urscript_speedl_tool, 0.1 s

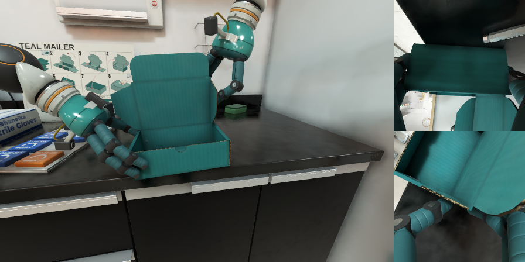R 33 50 364, -36 93 1, -64 -25 73, 18, tips 0 -17 141, 12 20 144, -12 17 144. L -116 150 294, 74 66 12, -17 0 99, 107, tips 0 61 146, 12 -63 147, -12 -63 147. Base. Head -3 20. Camera 182, 0 34 94, 100 0 0

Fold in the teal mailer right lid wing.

speedl(in_tool([0.000, 0.028, 0.002, 0.28, 0.22, 0.48]), a=5) # right
rq_move(201) # right
set_thumb([0.000, 0.037, -0.006]) # right
set_index([0.000, -0.037, 0.001]) # right
set_middle([0.000, -0.036, -0.009]) # right
speedl(in_tool([-0.006, -0.001, -0.003, 0.00, -0.03, 0.02]), a=5) # left
rq_move(68) # left
set_thumb([0.000, 0.000, 0.000]) # left
set_index([0.000, 0.000, 0.000]) # left
set_middle([0.000, 0.000, 0.000]) # left
set_base([0.000, 0.000, 0.00])
set_head([0.00, 0.00])
